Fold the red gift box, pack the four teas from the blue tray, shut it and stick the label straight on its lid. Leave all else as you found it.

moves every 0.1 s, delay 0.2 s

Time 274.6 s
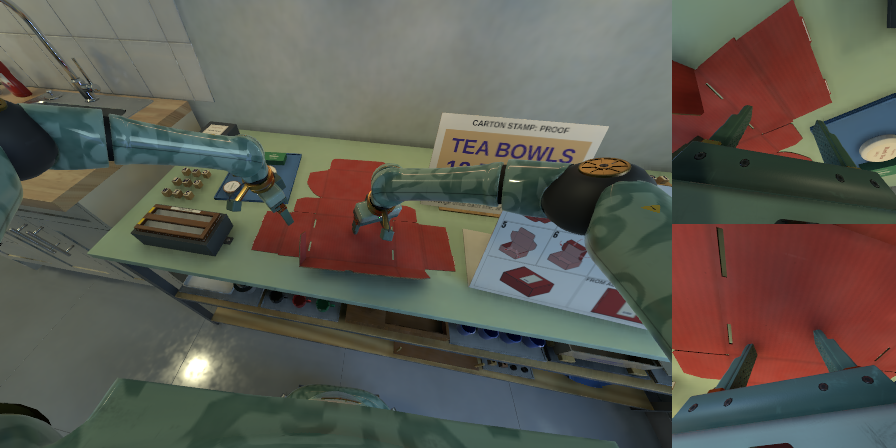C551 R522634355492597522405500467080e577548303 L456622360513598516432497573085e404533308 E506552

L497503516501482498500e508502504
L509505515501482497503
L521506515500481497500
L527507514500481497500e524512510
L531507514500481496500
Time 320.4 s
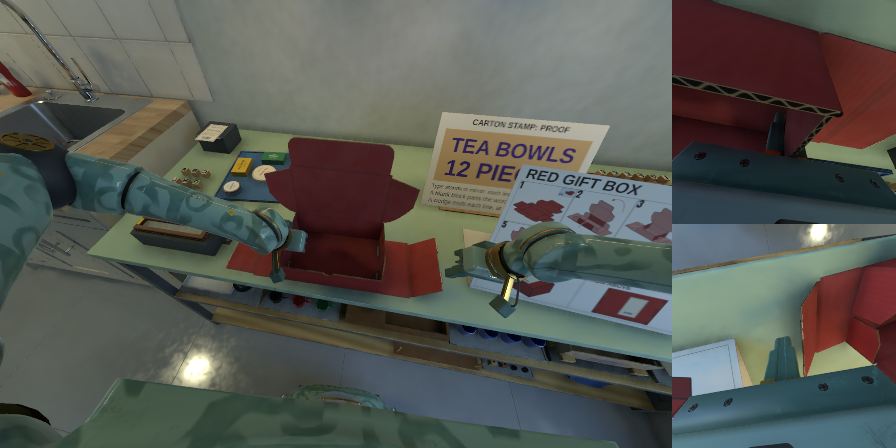C551 R565624312473592528405470507000e631540258 L467633338506590543401500515002e403545307 E506552

R490506501500499504500
R481511503501498508500
R475508506501498508500
R474500509501498506500
R477492511
R480491515
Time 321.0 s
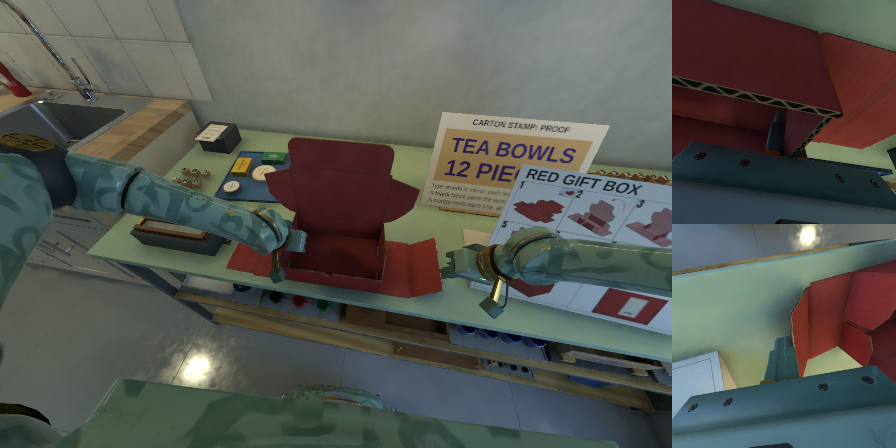C551 R559627314465590528407462505000e629542261 L467633338506590543401500515002e403545307 E506552

R484489517499500499500
R485485516499501499500
R485482512500501498500
R485482507500501497500
R489489504
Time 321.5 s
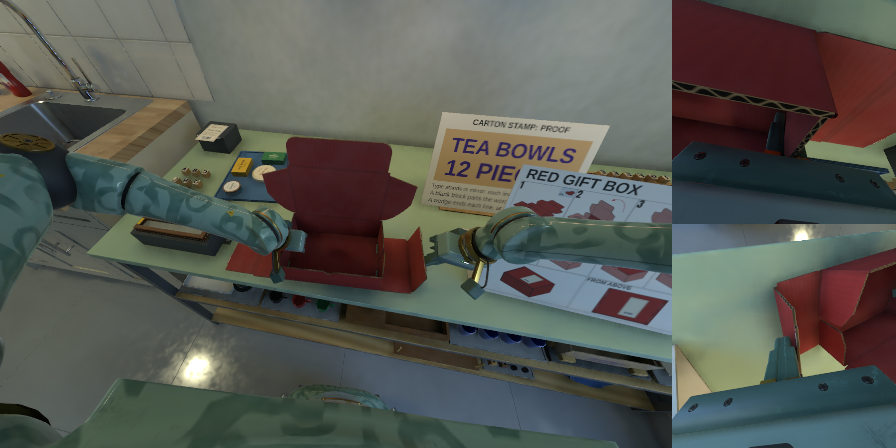C551 R549620320464590526408461505000e624539271 L466633339505590544401499514002e403545307 E506552

hold
hold
hold
R504506504500498502500e500501499
R507513508501496503500
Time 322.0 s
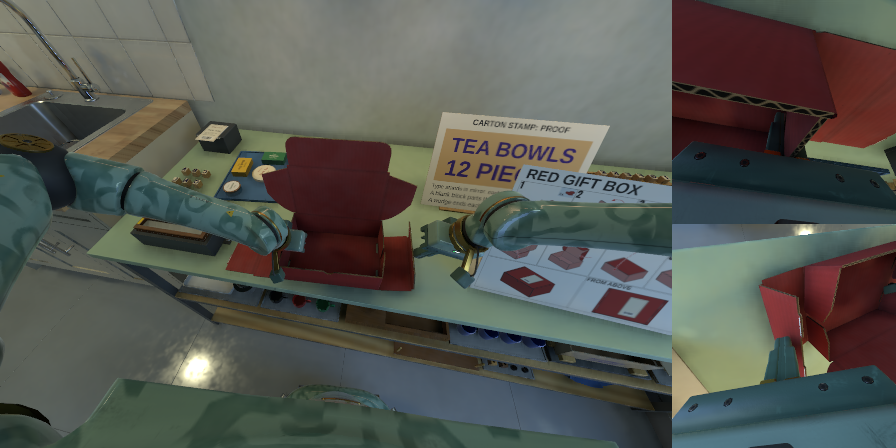C551 R546616321466590526407464505000e622538274 L466633339506590544401499514002e403545307 E506552

R509519507501496503500
R507521504500498503500
R505520502500499502500
R502520501
R499519500
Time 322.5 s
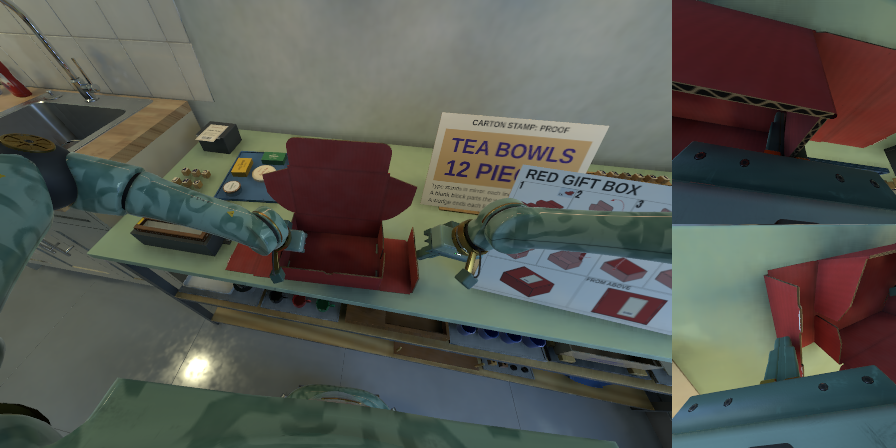C551 R549623324461589525408460501000e622541273 L466633339505590544401499514002e403545307 E506552

R497516500
R496503501
R495491501
R492484501
R490482502
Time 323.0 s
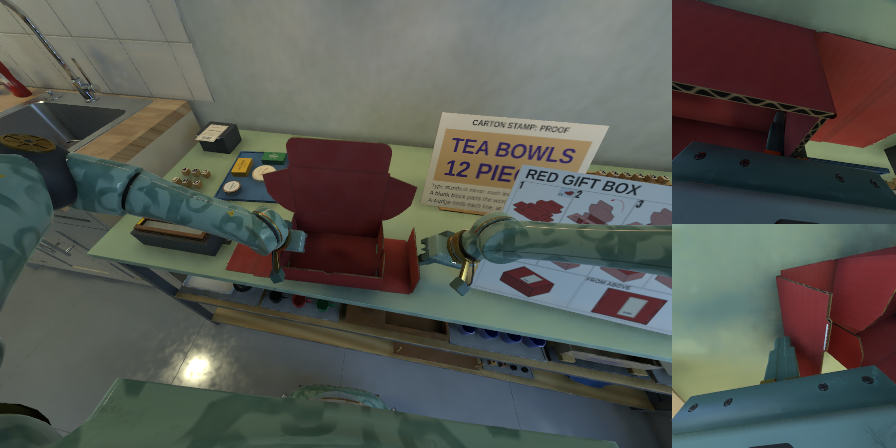C551 R549630324461588525409459501000e621545274 L466633339505590544401499514002e403545307 E506552

R488483502
R486483503
R485485503
R484486503e494490509
R483488503
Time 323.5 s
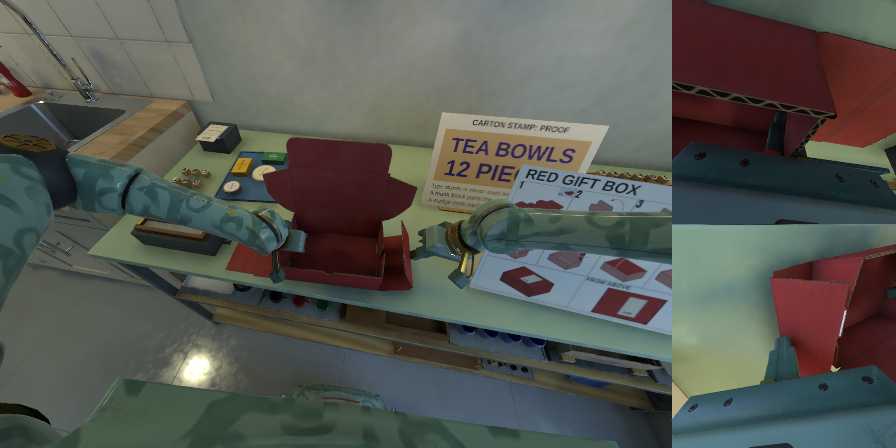C551 R544621324461589525409459500000e620541276 L466633339505590544401499514002e403545307 E506552

R481490503
R481492503
R482493503
R487497502
hold
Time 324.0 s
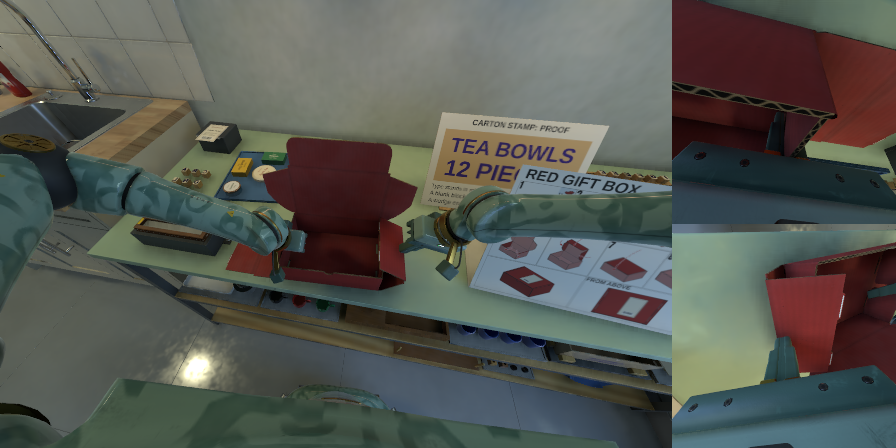C551 R537615325461588525409459501000e616537281 L466633339505590544401499514002e403545307 E506552

hold
hold
R495502501499502494500
R493501501498503489500
R492501501498503488500
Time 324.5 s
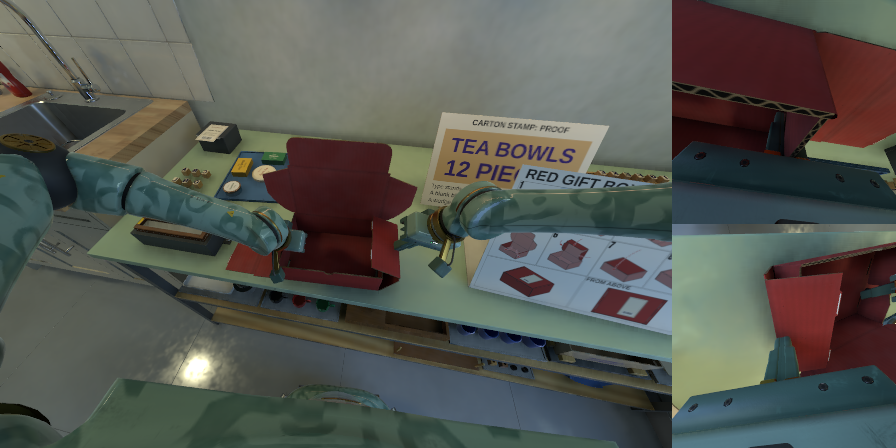C551 R534614325460588525409459500000e615537282 L466633339505590544401499514002e403545307 E506552

R495502500499502491510
R497503500499501495500
R497505500499500499516
R495506501500499505500
R492507502501498509500
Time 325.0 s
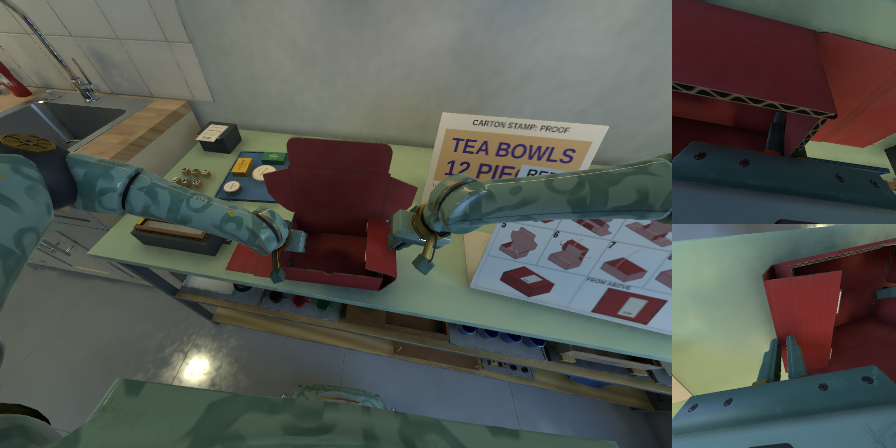C551 R532614325475594525404474505010e607533289 L466633339505590544401499514002e403545307 E506552

R490507502501499504500
R487507502500501496509
R485507503499503489500
R485506505500504486516
R487508506502504485500
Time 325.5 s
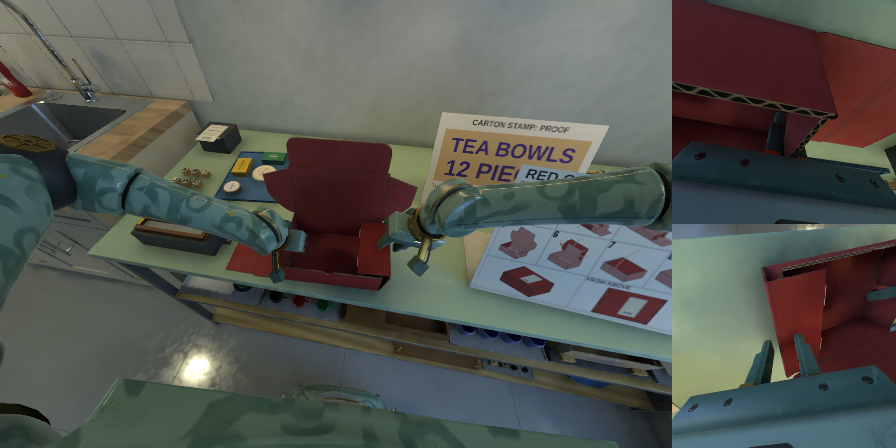C551 R527616326472593525405471504030e603535292 L466633339505590544401499514002e403545307 E506552

R488511506504504485514
R492515506507503487500
R497517507509503489490
R503519508510503492500
R507518510511502494490
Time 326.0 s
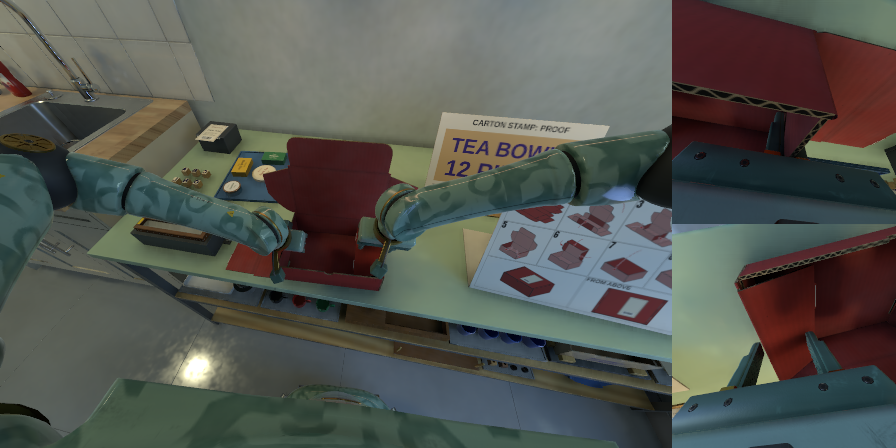C551 R522622329497594533401494509058e584535301 L467633339505590544401499514002e403545307 E506552

R509514508509501496482
R508510506508500498475e499507500
R508507505505500499500
R504506505503500500500
R503505504502500500500
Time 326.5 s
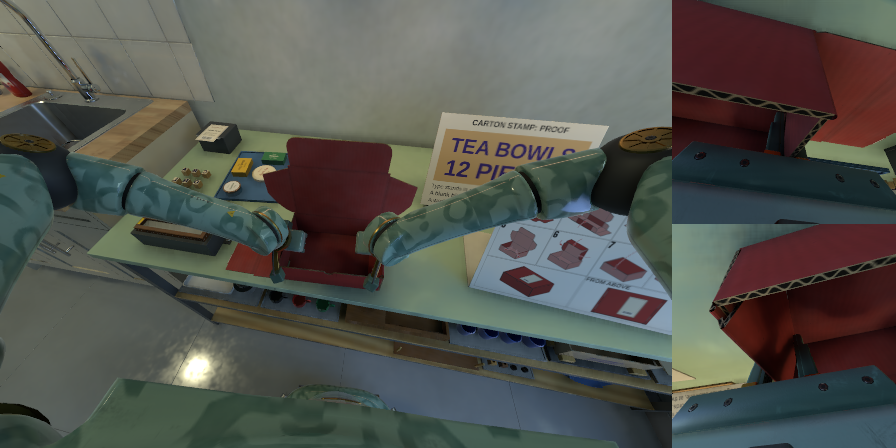C551 R526628332505588548401500511019e582539302 L466633339505590544401499514003e403545307 E506552

hold
hold
hold
hold
hold
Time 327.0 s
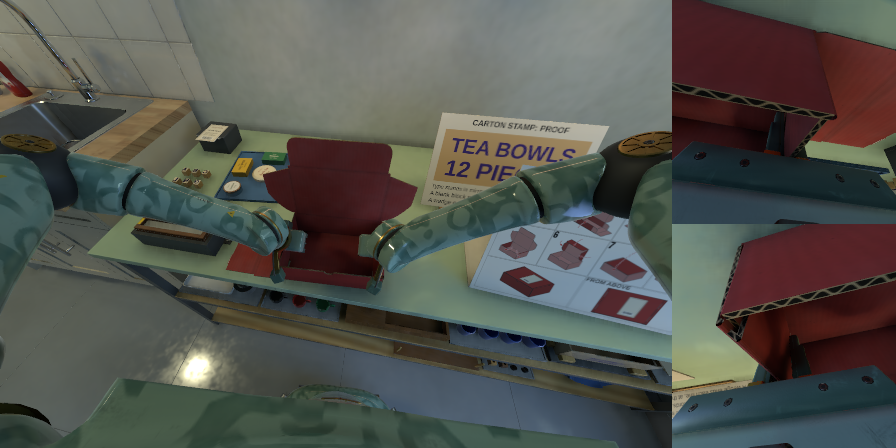C551 R526629332505586550401499511017e582540302 L466633339505590544401499514002e403545307 E506552

hold
R502502502500500499492
hold
hold
R501503502499500500500
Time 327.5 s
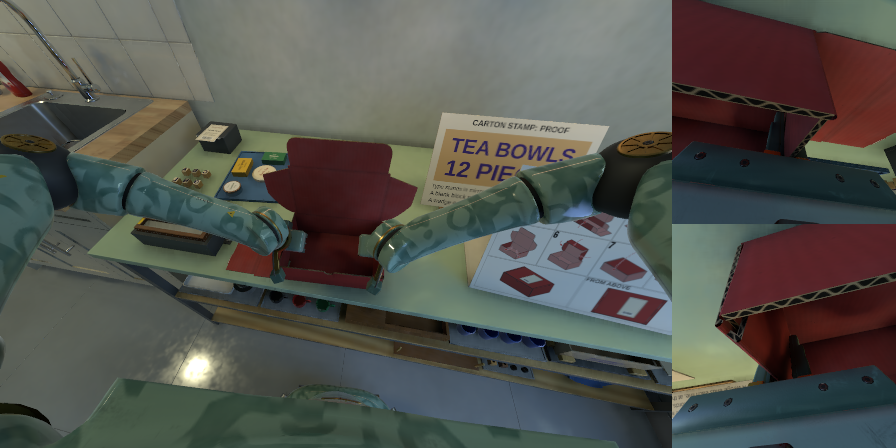C551 R527629332506586550401500512013e582540302 L466633339505590544401499514002e403545307 E506552

R502506502e504509498
R503509501500500500496e506514497
R502511501e505516497
R502512500e503514498
R501512500
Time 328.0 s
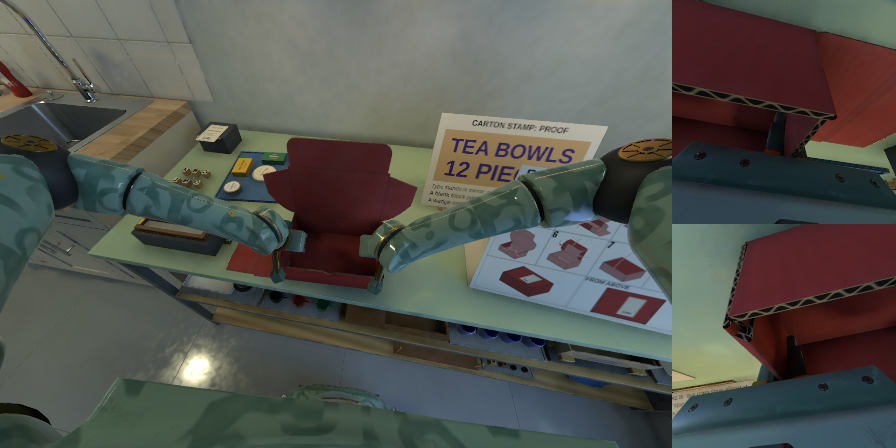C551 R527629333505586551401500511009e584542302 L466633339505590544401499514002e403545308 E506552

R501514499
R501515499
R501516499
R501517498
R501517499
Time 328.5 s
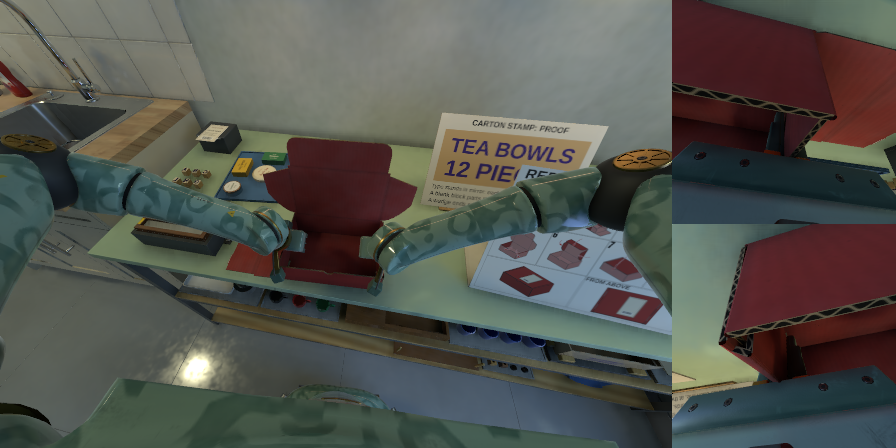C551 R527631333506586550401500512009e585544301 L466633339505590544401499514002e403545308 E506552

hold
hold
hold
hold
R501509499 L501506499
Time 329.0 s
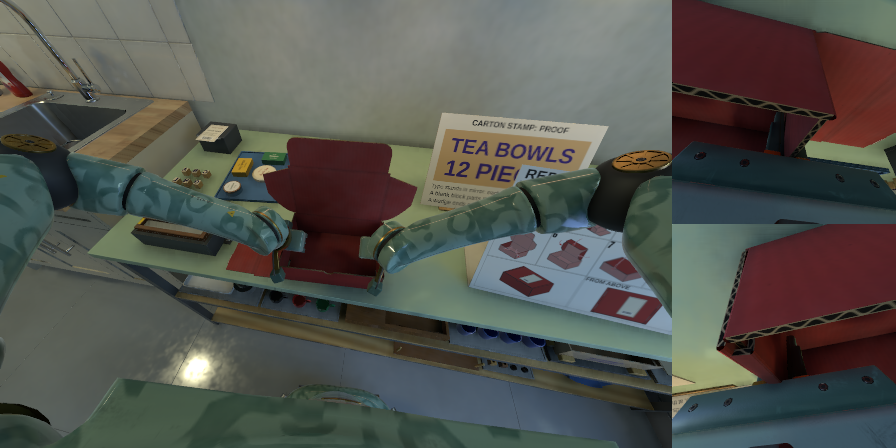C551 R527631332506587549401500512009e585545301 L466633339505590544401499514002e403545308 E506552

R502503500 L501503499
R504498502 L503500501
R507495505 L507498504
R513494510 L513498509
R516497514 L516499512e516496507
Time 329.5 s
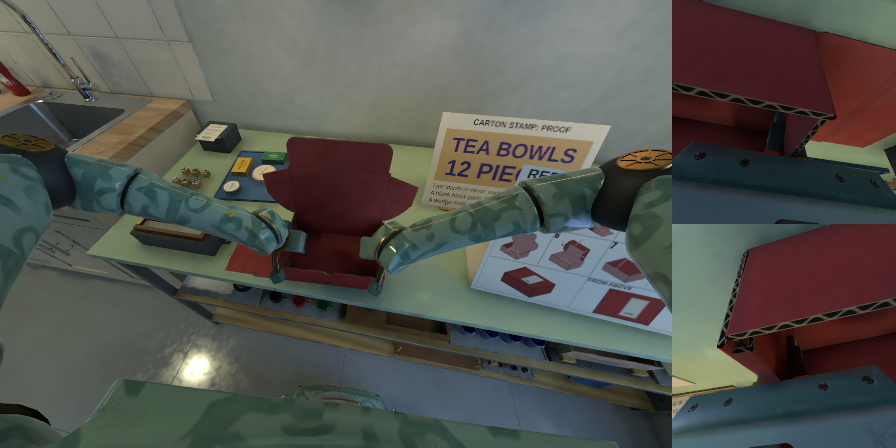C551 R528631332505587548401500512009e586544300 L467633339506589545401499514002e404545307 E506552

R518498515 L518500513e519497508
R519499516 L518500513e519498508
R519499516 L519501513
R519499516501500500500 L519500514
R519499515 L518500514
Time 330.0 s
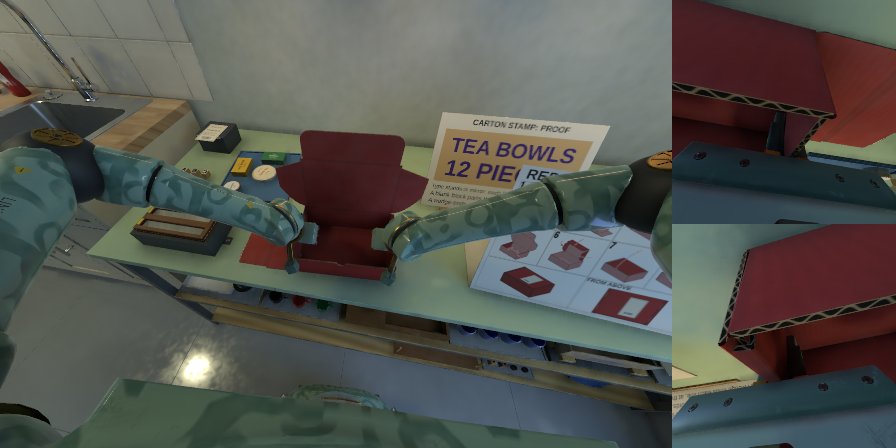C551 R536630339506587549401500511009e593542297 L476632346506589546401500514002e413544311 E506552

R517499514 L517500512
R511502509 L511500507
R504504504 L504500502499501500520
R500506500
R500505500 L499496498499501500515
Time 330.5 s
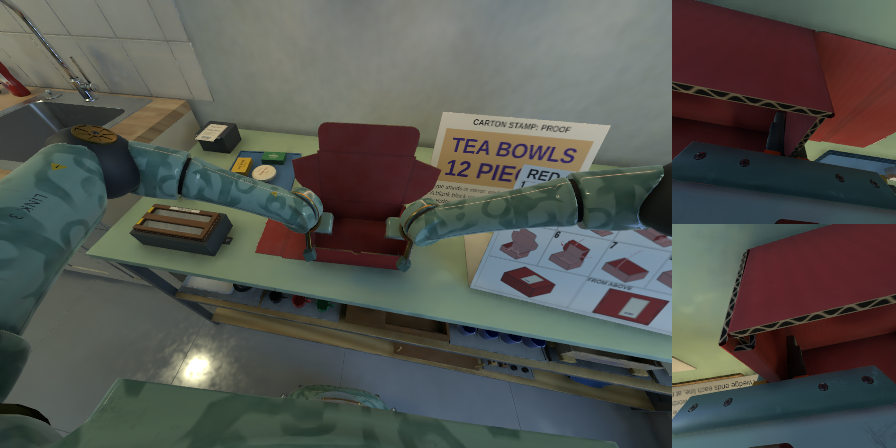C551 R544630345505587549401500511009e596542295 L483632352506589545401500514002e420545313 E506552

L499486495498500500500
L498475492495499500503
R500504499 L497467492492498501500
L494464495489498502513e497468499
L490466500487499502500
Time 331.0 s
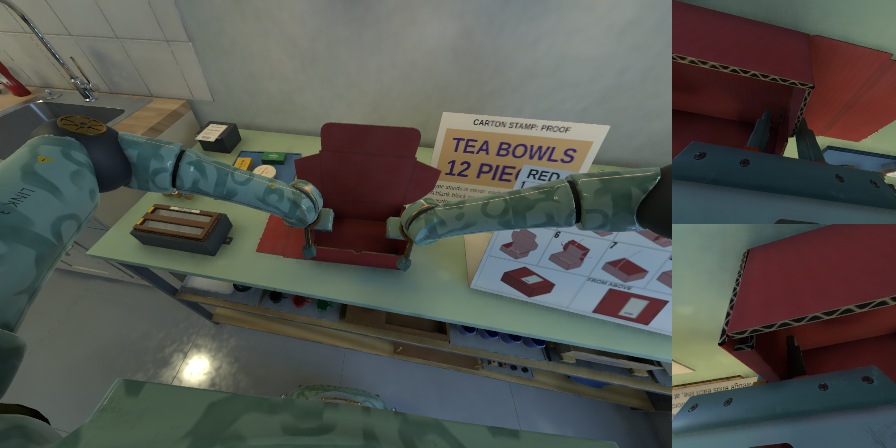C551 R544631346505587548401500511009e596542295 L482625350506591541401500513032e418538313 E506552

L483472504486500501540
L471485503488500500540
L461497501491500499524
L456508501494501498500
L457516502496501498507
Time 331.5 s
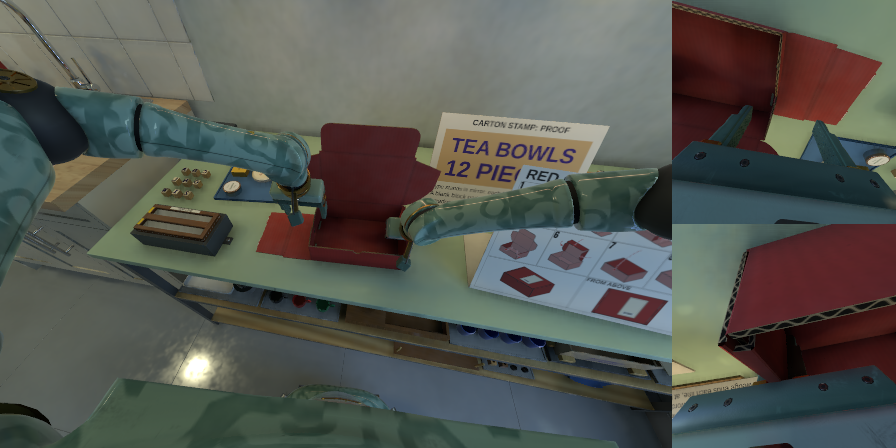C551 R544631346505588548401500511009e596543295 L473612350504598521401502512097e408530309 E506552

L463523503
L470528503500500499500
L482530502500500499500
L492529501
L499524500
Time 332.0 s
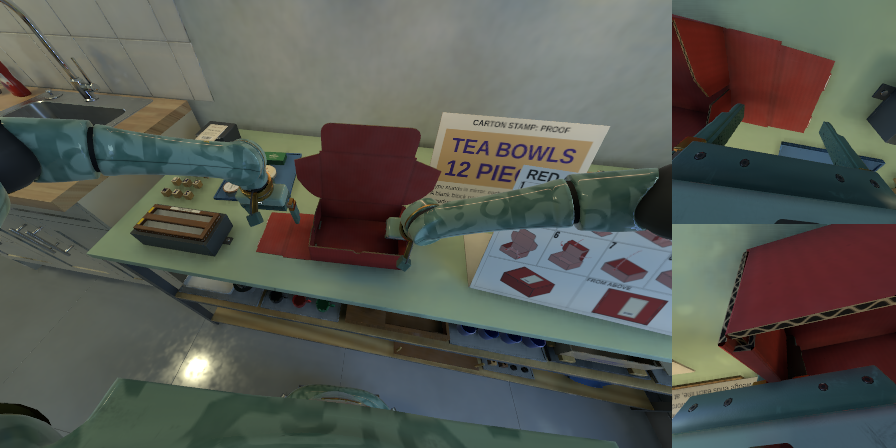C551 R544631346505588548401500511009e596543296 L454623351508598517401506513105e397539304 E506552

L500517500
L500510500
L500506500
L500504500
L500504500
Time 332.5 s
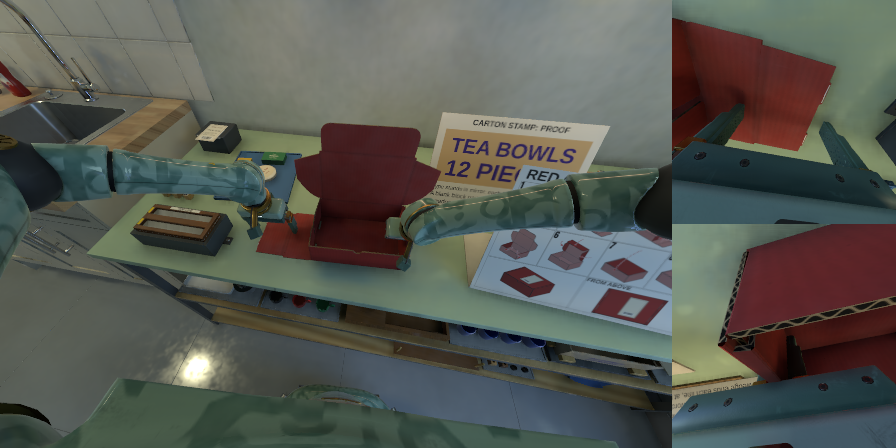C551 R544631346505588548401500511009e596543296 L453633351508598516401506513105e398544304 E506552

hold
hold
R499505499 L504501499
R499506500 L508501499
L510500498
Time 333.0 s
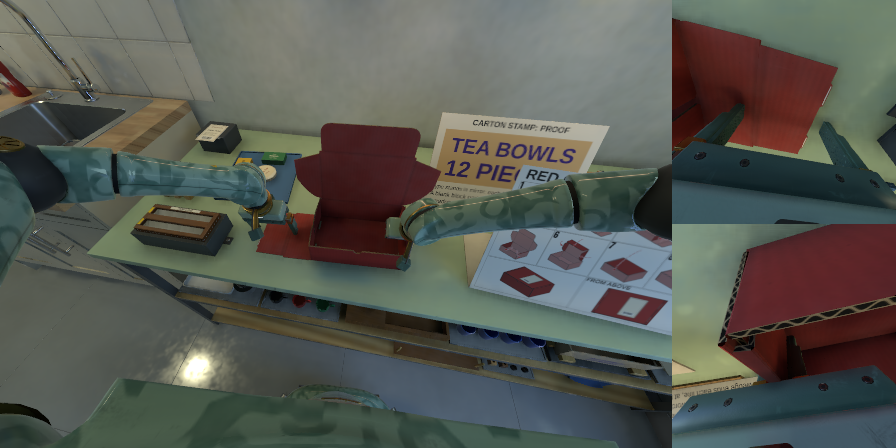C551 R544631346505587548401500511009e596543296 L453634351507598517401505513105e399544305 E506552

R499507500 L511500499
L509500500
L507500500
L506499499
L506498499
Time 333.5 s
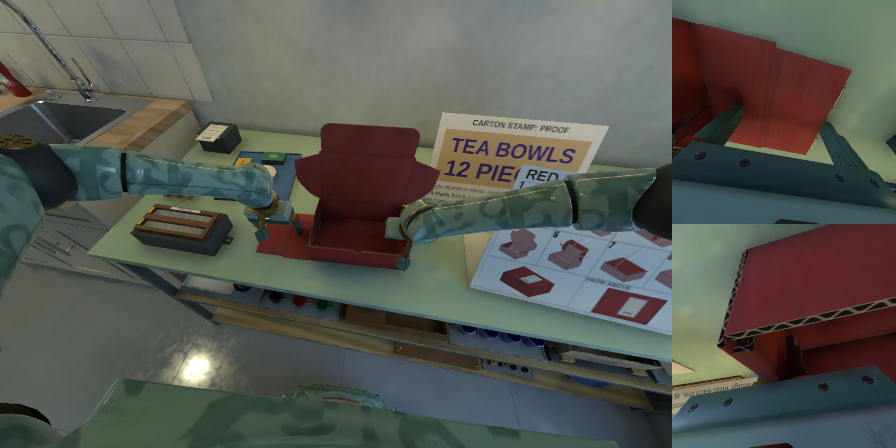C551 R544631346505588548401500511009e596543296 L457634351507598517401505513106e401544306 E506552

L506495499
L506492499
L507489499e500491501
L508488499
L505487500
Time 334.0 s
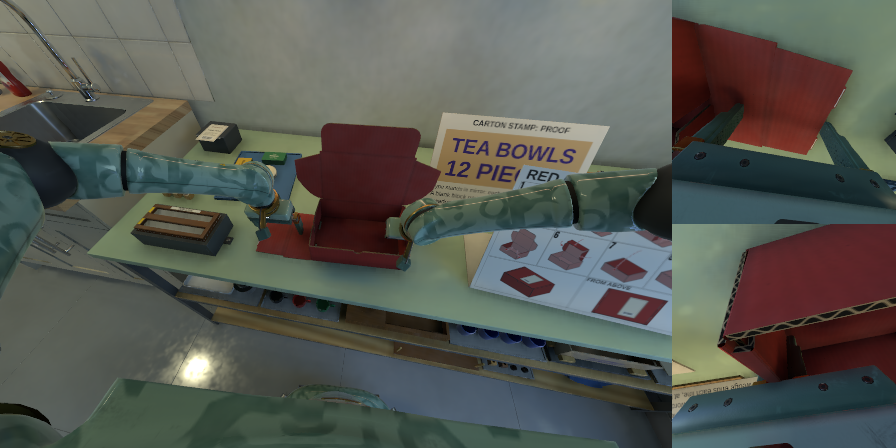C551 R544631346505587548401500511009e596543296 L458632351507598517401505513105e402542307 E506552

L505486500
L507484499
L510483499
L514483498
L518483498
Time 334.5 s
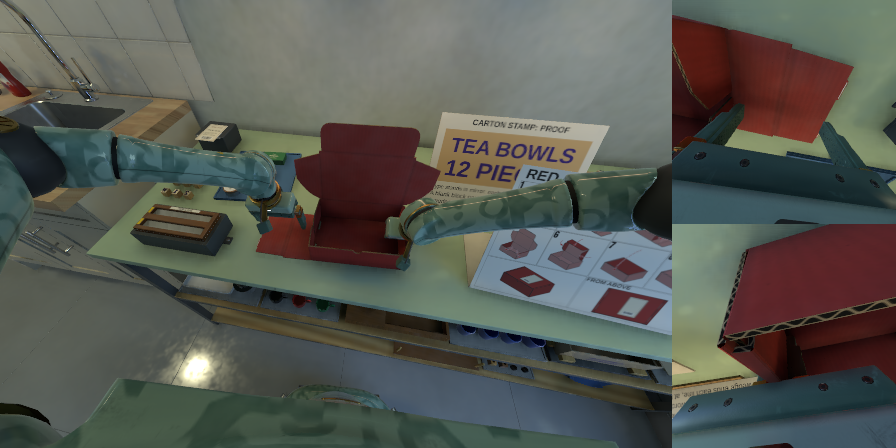C551 R544631346505587548401500511009e596543296 L461624350508598517401506513105e402538307 E506552

L522485498
L521487498
L510487499
L496487501
L484488502500500499500
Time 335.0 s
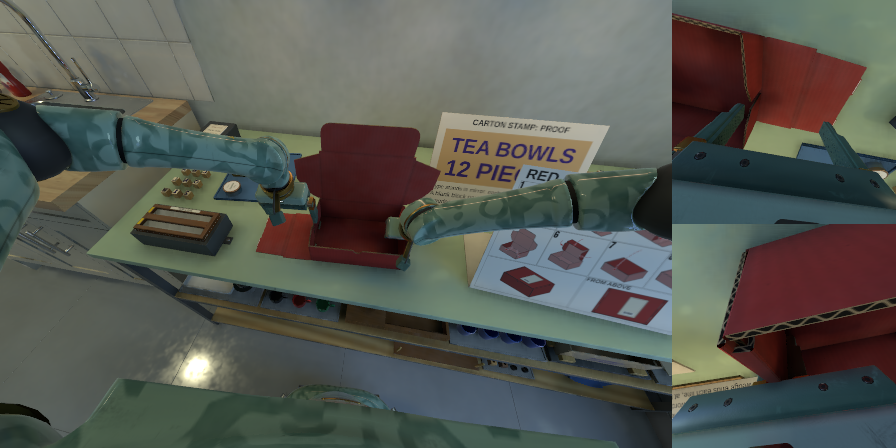C551 R544631346505587548401500511009e596543296 L471616349508598517401506513105e407533309 E506552

L478491501499500498487
L470496501499500497500
L463501501499501495460
L460506501499501494468
L462510502499501493460
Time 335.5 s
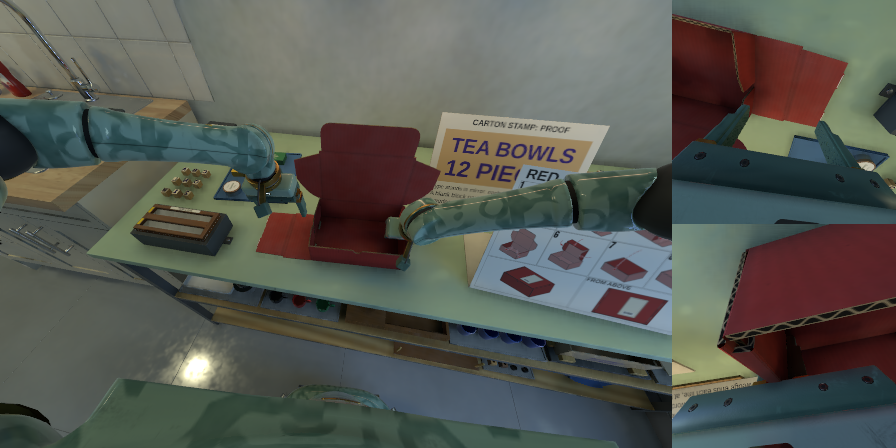C551 R544631346505587548401500511009e596543296 L462611350510598516401508513092e399532305 E506552

L464516503499501492460
L468518504499502491469
L480513503
L493505501500500498500
hold
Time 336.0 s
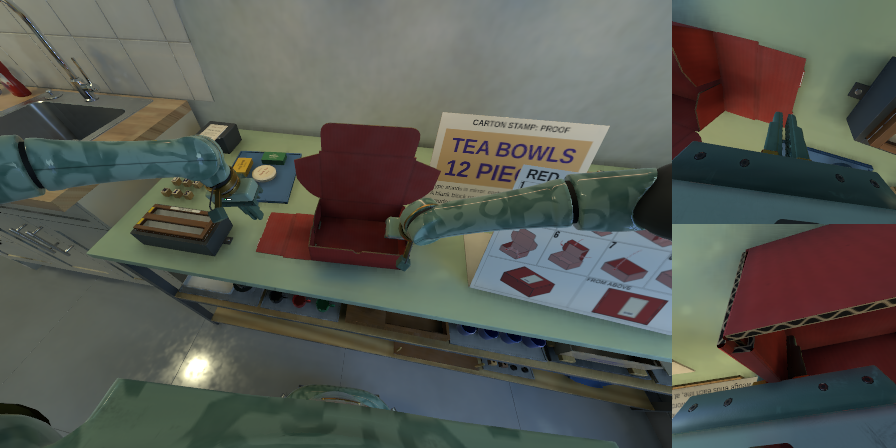C551 R544631346505587548401500511009e596543296 L443617350524596514404522515000e384539293 E506552

hold
L508505501499499504537e511495511
Re497503501 L517509501499499508540
L522510502499499510540
L520510501499498509540
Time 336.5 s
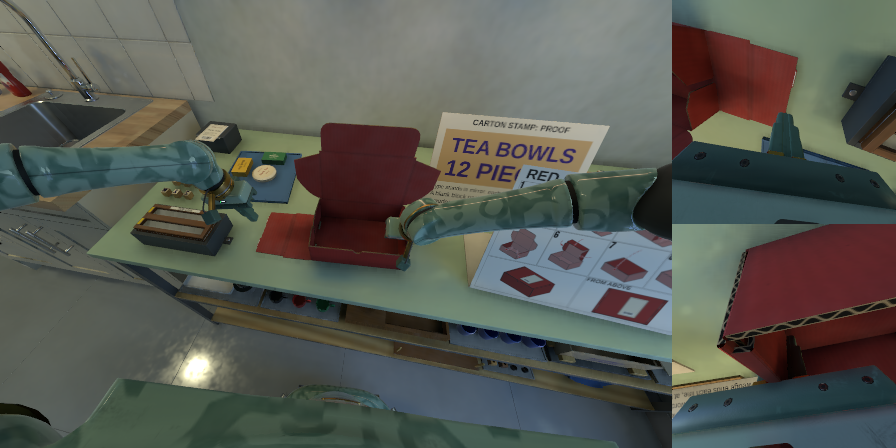C551 R544631346505587548401500511009e596542296 L443620350522596514403521514024e387538296 E506552

L518512501499498509540
L516514501499499507527
L513518500499499504500
L508521499499500502500
L504518500500500501500
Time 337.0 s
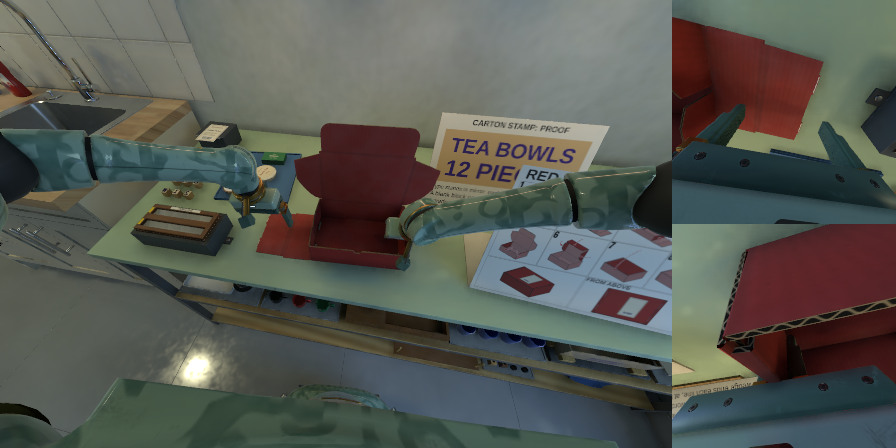C551 R544631346505587548401500511009e595542296 L452625351508599512401507512105e397539304 E506552

L502513500
L502508500
L504506500
L506503500
L507501499
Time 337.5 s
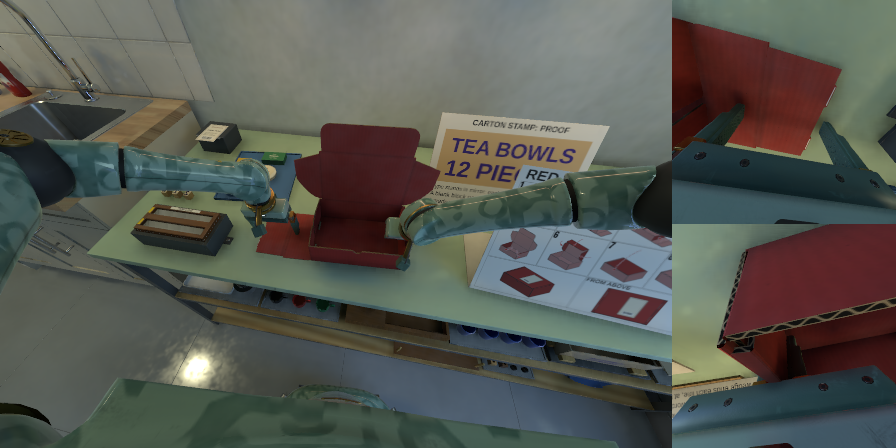C551 R544631346505587548401500511009e595542296 L455634351506599512401505511105e402543306 E506552

L508501499
L507501500
L506501500
hold
hold
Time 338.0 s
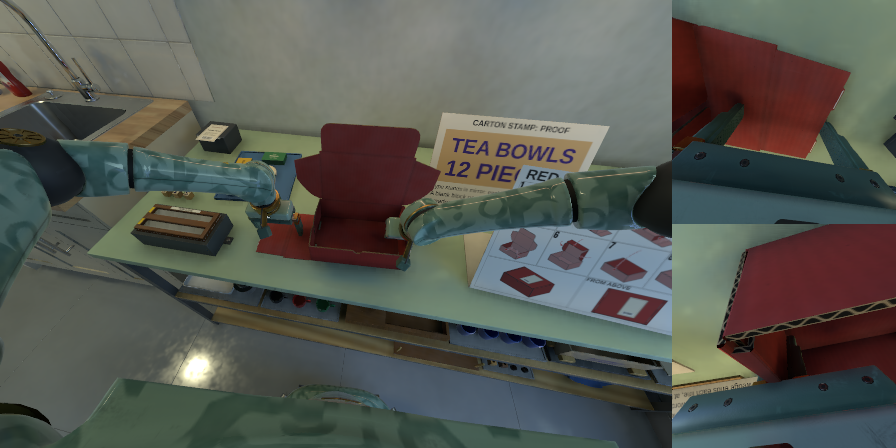C551 R544631346505587548401500511009e596542296 L457634351505599512401503511106e404543307 E506552

L507500499
L508500499
L509499499
L509498499
L509495499
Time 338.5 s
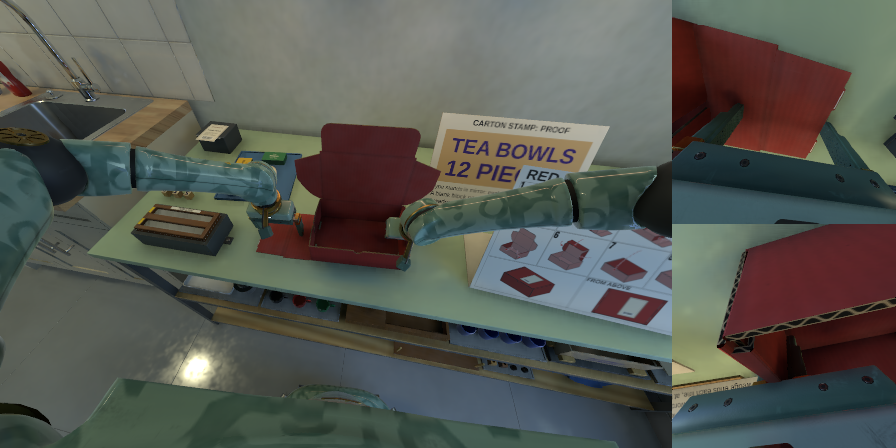C551 R544631346506587548401500511009e596542296 L457634350504599512401502511107e404543308 E506552

L509492499
L510490499
L510489498
L511486498500501497500
L513485498501501497500
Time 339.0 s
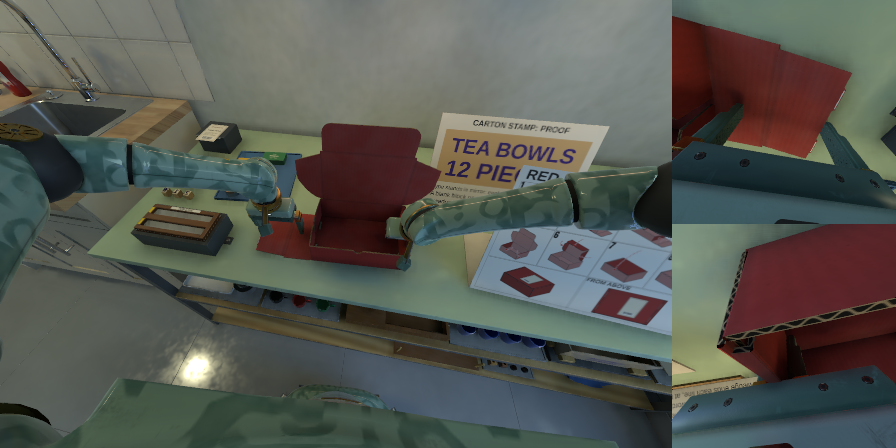C551 R544631346506587548401500511009e596542296 L458631351504599512401502511108e404541308 E506552

L515484498502501496500
L517483497502501496500
L521482497501501496500
L525483496501501496500
L527486496
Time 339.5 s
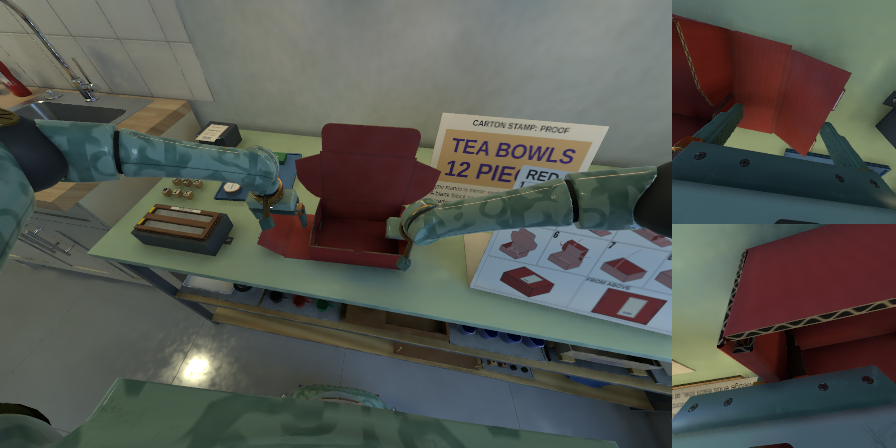C551 R544631346506587548401500511009e596542296 L462622350505599516401503511106e404536308 E506552

L523487497
L512486499
L498486500500500499487
L485488501500500498500
L478491501500501497468
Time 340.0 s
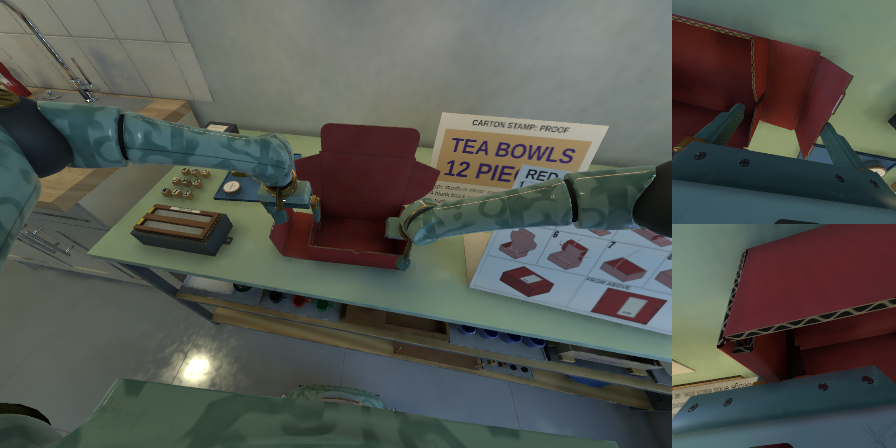C551 R544631346506587548401500511009e595542296 L470614349507598517401505512092e406532309 E506552

L469495501499501496500
L464500501499501495466e468502481
L461506501499501494500
L461510502499501493469
L463516503499501492500
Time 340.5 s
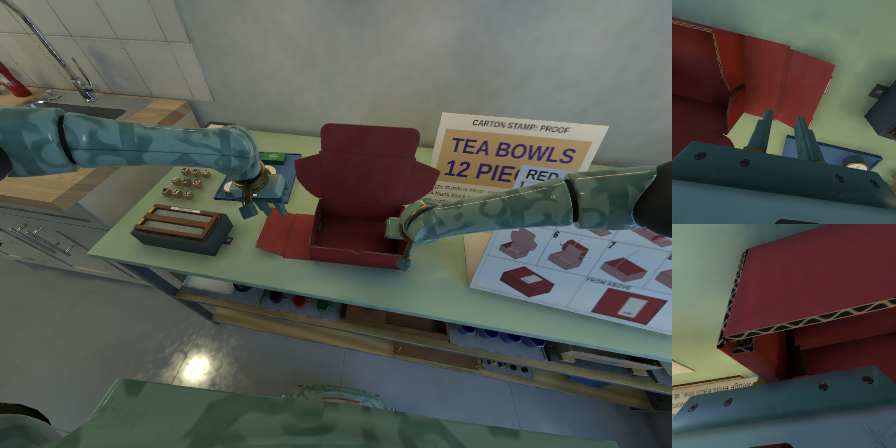C551 R544631346505587548401500511009e595542296 L454612349515598516402513513029e392533300 E506552

L468518504499501492500
L480514503499501495500
hold
hold
L500500500500500500500
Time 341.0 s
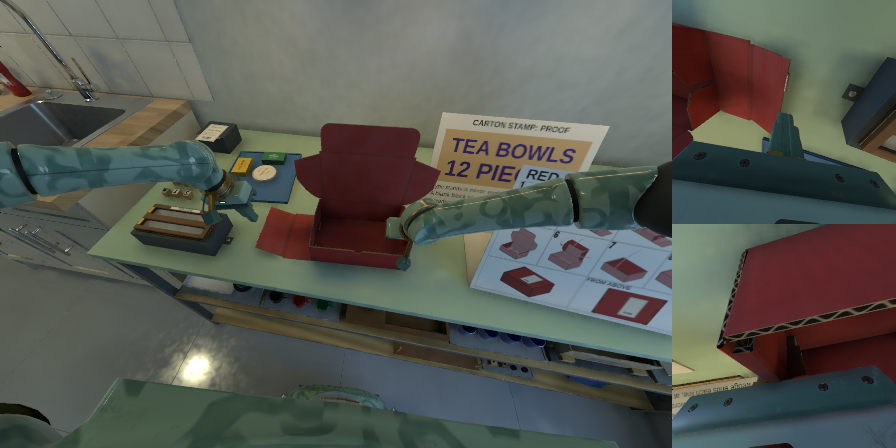C551 R544631346505587548401500511009e596542296 L441619350526596514404524515000e383539292 E506552

hold
hold
L500512500500500498500
L499523500499501496500
L500528500499501495500
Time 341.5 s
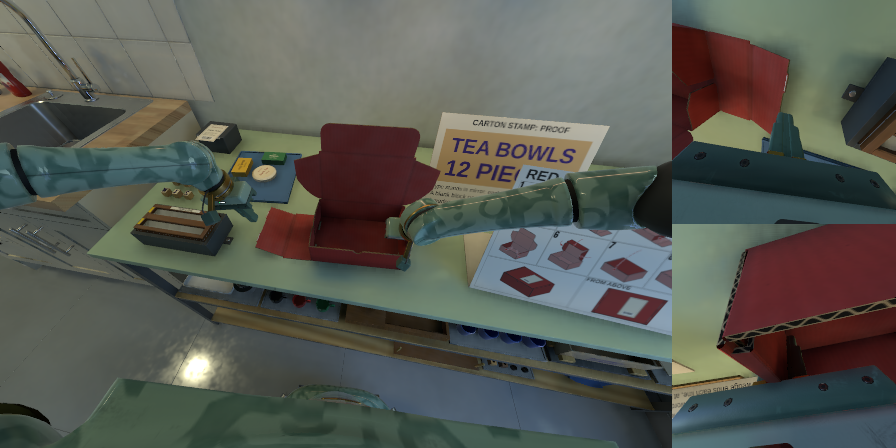C551 R544631346505587548401500511009e595542296 L441620350527595514404525515000e382540292 E506552

L503523500500501494500
L512509498501501491500
L521495497502502490500
L527486497502502491500
L530485497501501494500
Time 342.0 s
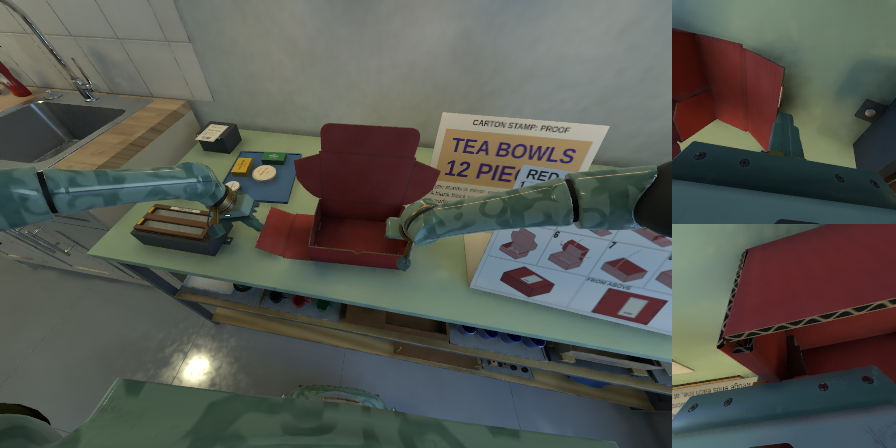C551 R544631346505587548401500511009e596542296 L443629349537592514408535516000e383546292 E506552

L527482499501500497500e505492506
L523484499501500499500e507490508
L516496501
L510511502
L506518502
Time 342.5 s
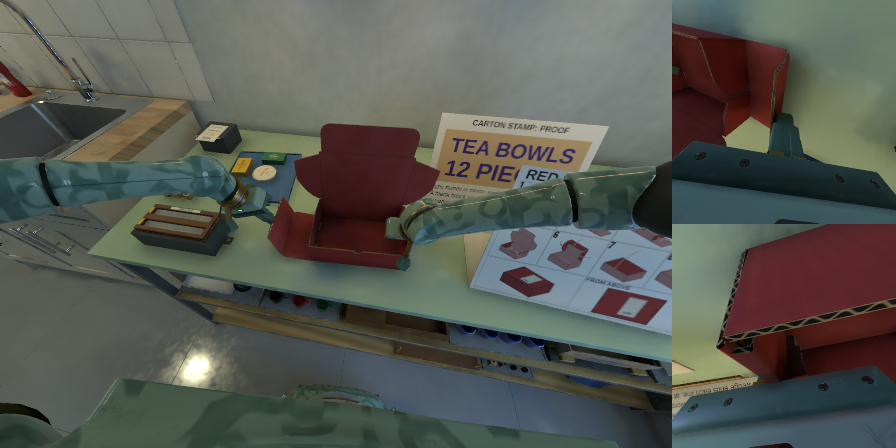C551 R544632346505587548401500511009e595542296 L457621349544589516411541519000e385544294 E506552

L504519502
L503519501
L503517500
L505503499
L507489499
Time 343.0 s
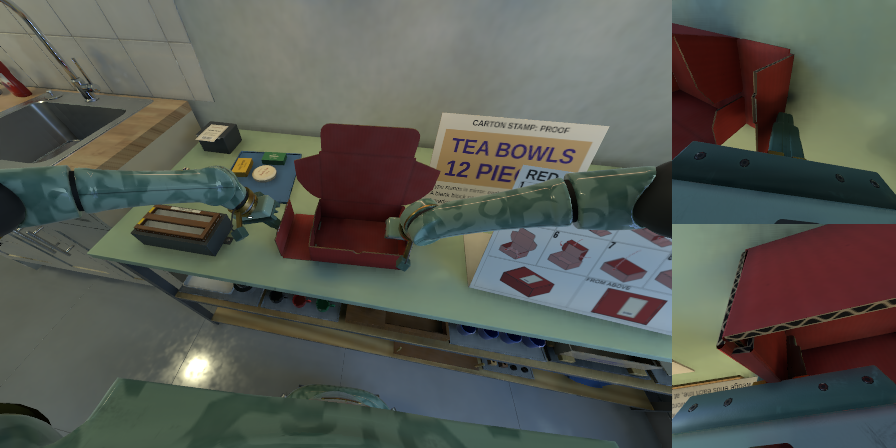C551 R544631346505587548401500511009e595542296 L459630349544588516411541519000e388549296 E506552

L510481498
L513480498
L515481498
L517482498
L519484498
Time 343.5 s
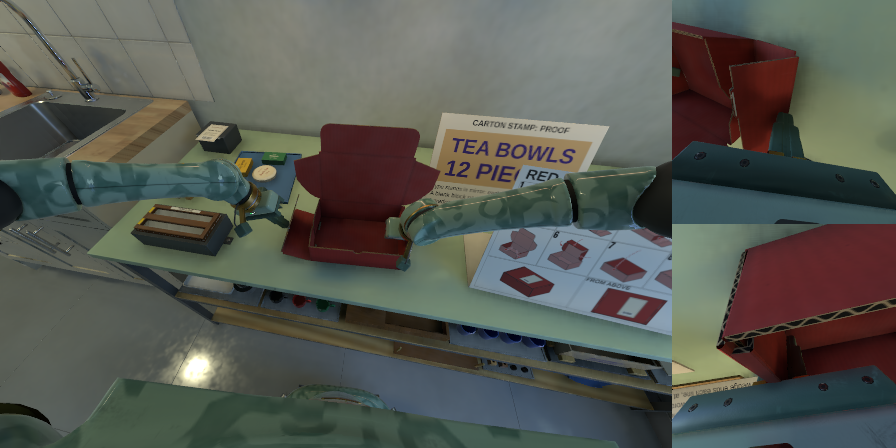C551 R544631346505587548401500511009e595542296 L464622349544589516411541519000e389545297 E506552

L521487498e510490509
L521490498501500501500
L520492497501500503500
L516495498501498508500
L510498498501497513500
